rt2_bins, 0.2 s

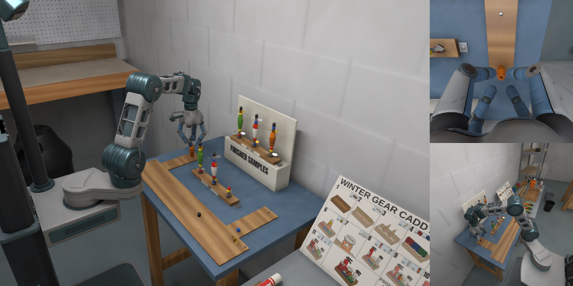R 570 75 94, 0 0 -100, 70 72 0, 34, tips 0 -26 158, 26 0 158, 0 27 158, -27 0 158. Base. Camera -91 -1057 784, 50 72 -47, 82 -57 1

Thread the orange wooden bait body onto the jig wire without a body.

0 128 128 111 128 128 128 202 128 128 128 128 128 128 128 128 128 128 128 128 128 128 128
